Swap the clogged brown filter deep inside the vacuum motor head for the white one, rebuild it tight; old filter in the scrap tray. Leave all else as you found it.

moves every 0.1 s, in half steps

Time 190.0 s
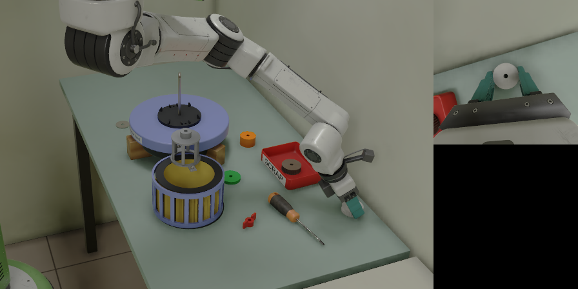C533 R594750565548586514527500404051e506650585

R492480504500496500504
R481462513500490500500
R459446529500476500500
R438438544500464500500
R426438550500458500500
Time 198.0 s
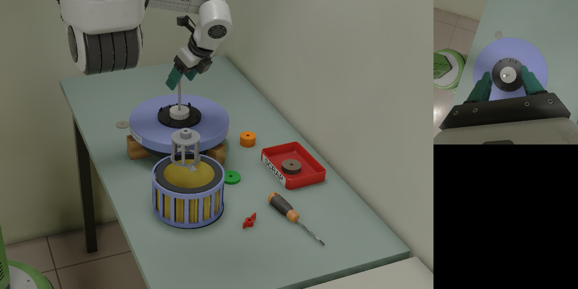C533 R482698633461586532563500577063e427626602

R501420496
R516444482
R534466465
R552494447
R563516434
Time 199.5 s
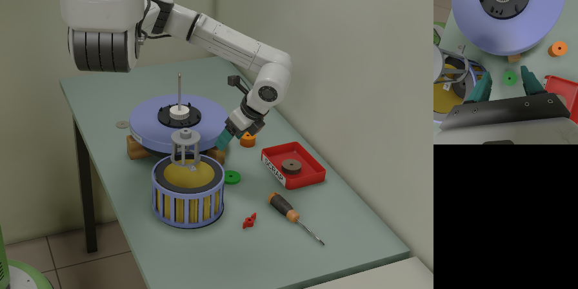C533 R515727598461587531563500578063e466640603

R512594487e529552482
R507586492
R503564497
R500540500e497534489
R499518502e494522494
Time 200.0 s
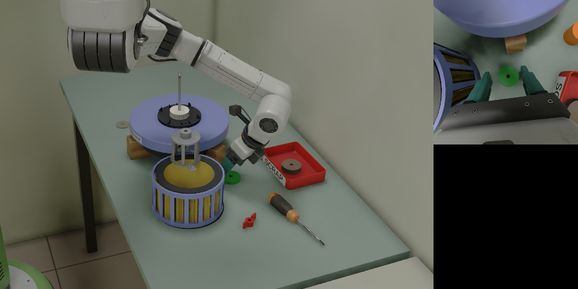C533 R516744596461587531563500578063e471652599

hold
hold
hold
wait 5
R501514503
R503528503
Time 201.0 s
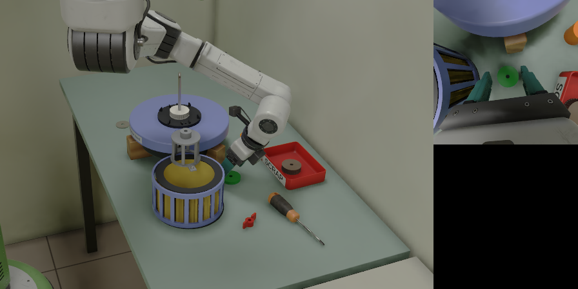C533 R517745596461587532563500578063e470654598

R501530503
R500522500
R498512499
R500504500
hold
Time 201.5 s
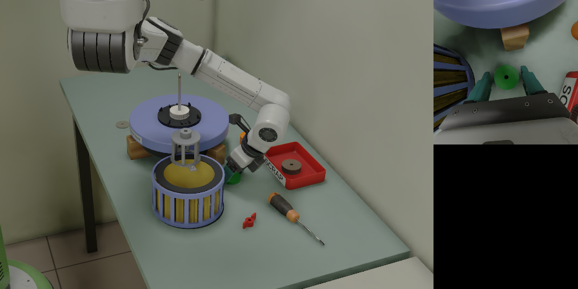C533 R517750597461587532563500578063e471657597

hold
R500500500500500500478
hold
hold
hold
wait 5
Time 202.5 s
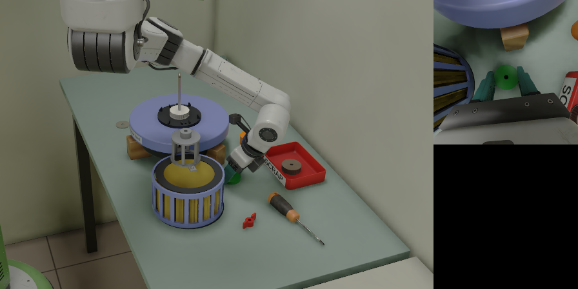C533 R517751597461587532563500578048e471657597

hold
R500496500
R500480500500500500490
R500460500
R497432503
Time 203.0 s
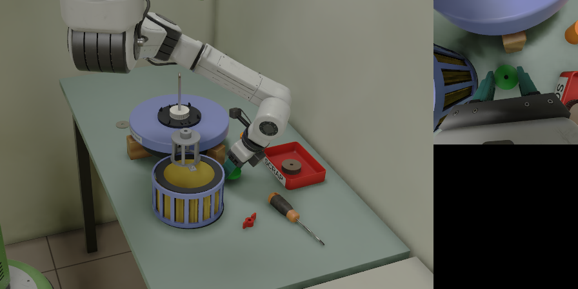C533 R517745597461587532563500578048e470654598

R494410506
R488398511
R485398514e472434523
R479398521e469432520
R475402528e459434517
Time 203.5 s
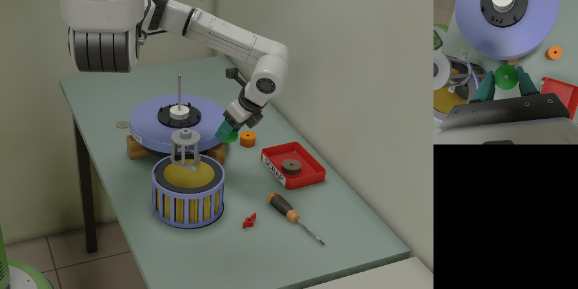C533 R513717601462587532563499578048e463638604

R466406534e450434514
R460410540e453416510
R454416546e452406506
R450424553e444418499
R444434558
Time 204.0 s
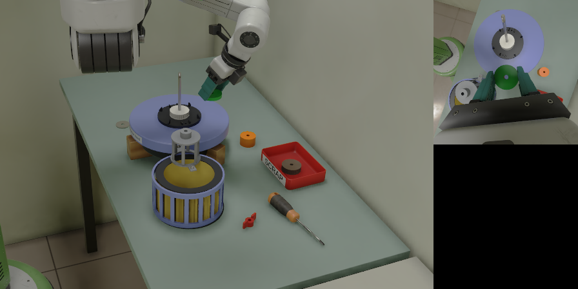C533 R501695613461587532563500578048e449617606

R439442563
R433456567
R430468570
R435488566
R447504555500500500500
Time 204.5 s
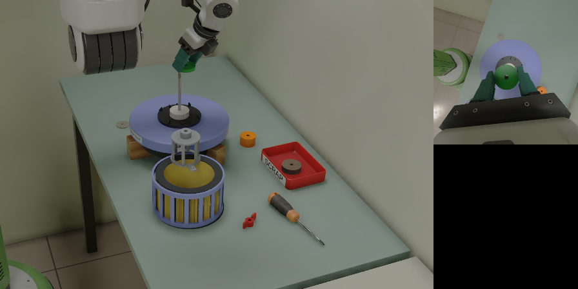C533 R484687631461587531563500578048e430608602

R469518532e483500495
R488524511e500504500
R499518502e499512502
Re497510501
hold
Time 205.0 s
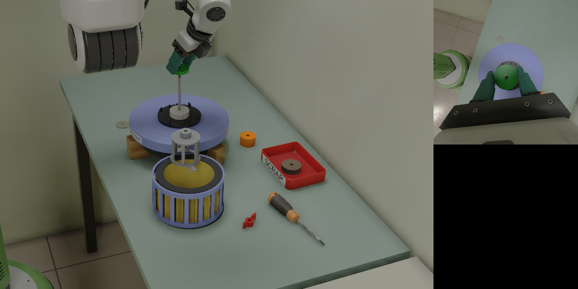C533 R481690634461587531563500578048e428610602

hold
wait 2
R501500498
R501502498
R501504498
R500508500
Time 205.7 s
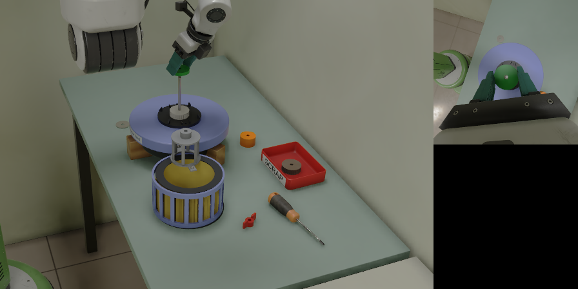C533 R481691633461587531563500578048e428610602

R500510500
R500510500
R500510500
R500512500
R500514500
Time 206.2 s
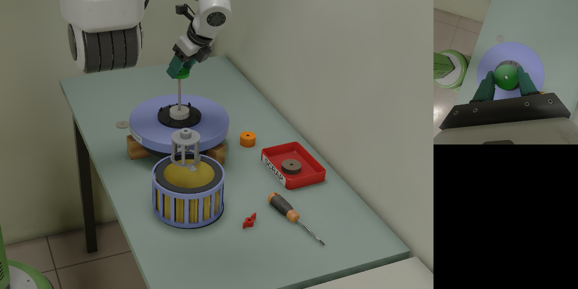C533 R481693633461587531563500578048e428612602

R500516500
R501516498
R501514498
R500512500
hold
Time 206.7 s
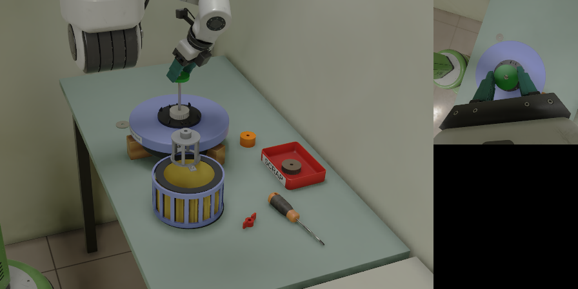C533 R481696633461587531563500578048e429614602

hold
hold
R501520498
R501538498
R500554500
R501566498e511536504
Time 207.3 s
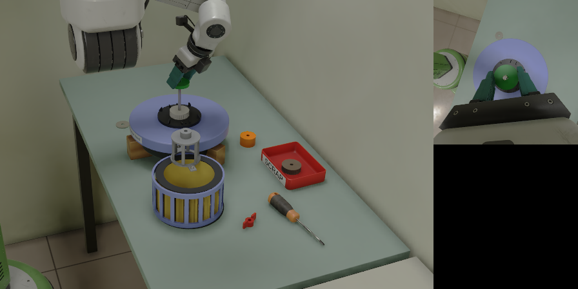C533 R481702633461587531563500578048e430618603

R501574498
R501574498
R501562498
R501548498
R501534498
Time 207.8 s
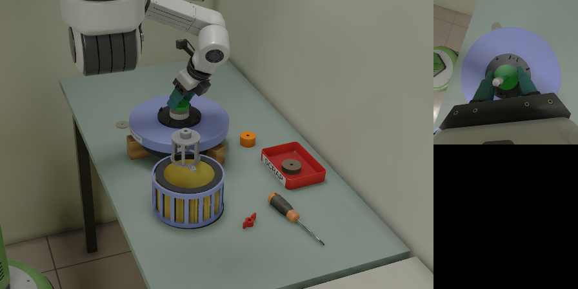C533 R481718633461586532563500578048e433627603

R501526498
R501516498
hold
hold
R500500500500500500500
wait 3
R500500500500500500515
hold
hold
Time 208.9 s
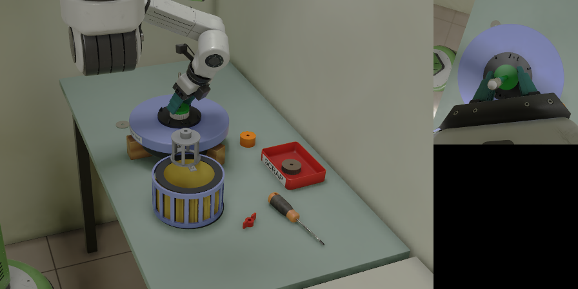C533 R481720633461586532563500578048e433629603

hold
hold
hold
hold
hold
R500486500
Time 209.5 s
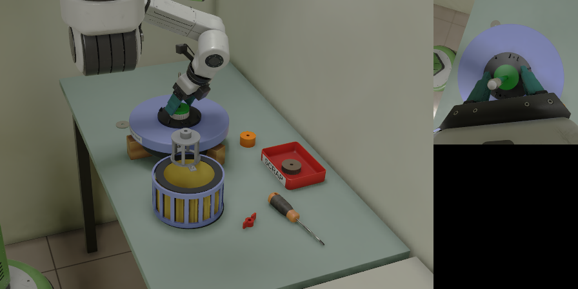C533 R481720633461586531563500578063e433629603

R501466498
R501436498
R500414500
R499400502
R500398500e487430494
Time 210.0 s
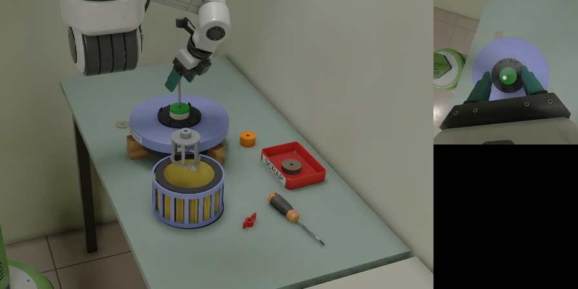C533 R481699633461586532563500578063e430618603

R506408502
R518426503498500499500
R546458506
R574490511500500500500
R589522511
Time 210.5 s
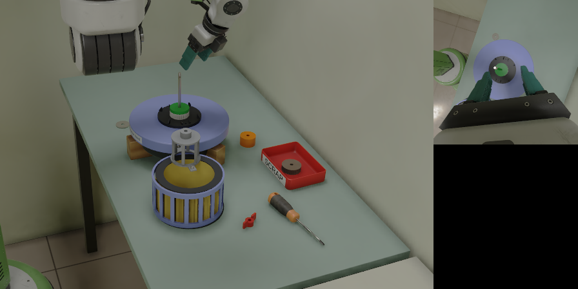C533 R493687635461587531563500578063e436610604

R591540512
R589554511e595540511
R585562510
R579568510
R572574510
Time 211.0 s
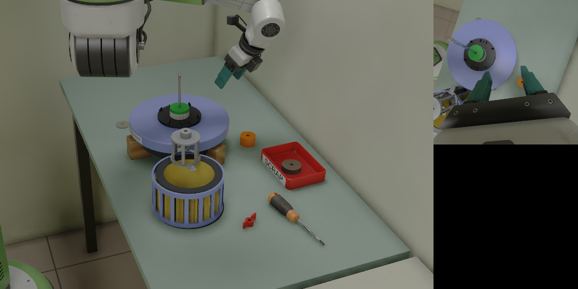C533 R516703638461587531562500578063e460622606

R565582508
R558588508
R548592507e570560478
R541596504e563558473
R526596504
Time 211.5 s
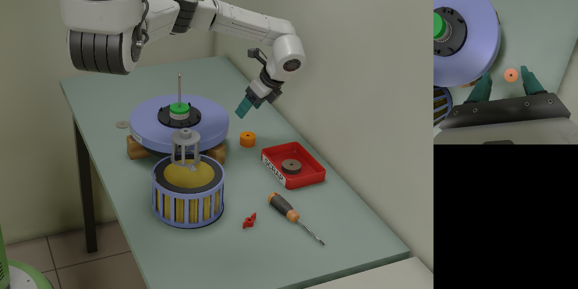C533 R530727639461587531562501578063e480638601

R514594502
R506568502
R502542501
R500520500
hold
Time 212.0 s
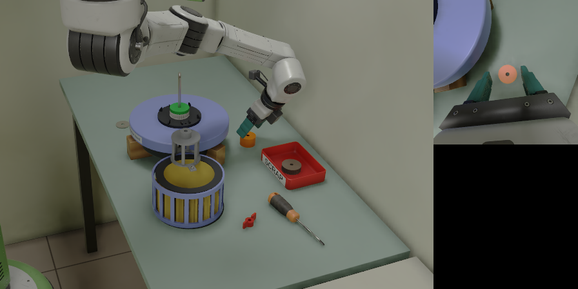C533 R531741639461587531563500578063e486649596

hold
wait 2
R502510501500500500496
R501524503
R502534501
R500536500
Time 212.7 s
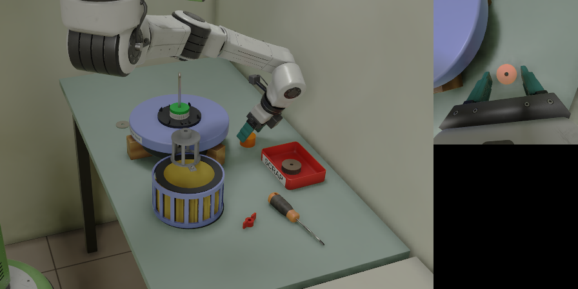C533 R531745640461587531563500578063e488652594

R500530500
R500520500
hold
hold
R500500500
